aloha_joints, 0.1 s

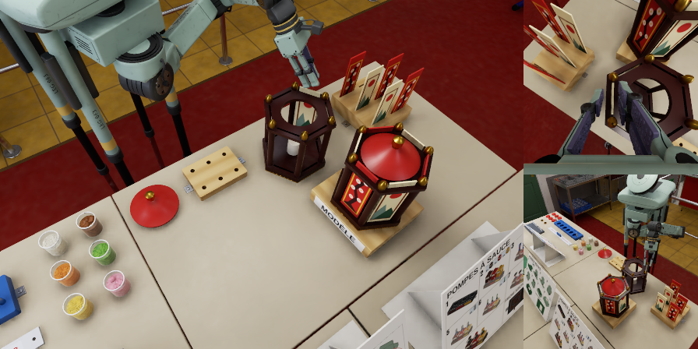R joints -103 95 53 123 84 91 -37, 590 263 250, 52 11 -85, 24 -97 2, 24. Torso joints 612. Base. Camera 929 -416 902, -32 44 -84, 79 61 2
[-1.806, 1.654, 0.930, 2.153, 1.461, 1.591, -0.646, 0.20, 0.612, 0.000, 0.000, 0.000]

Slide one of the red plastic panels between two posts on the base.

[-1.772, 1.718, 0.956, 2.037, 1.500, 1.604, -0.692, 0.20, 0.612, 0.000, 0.000, 0.000]
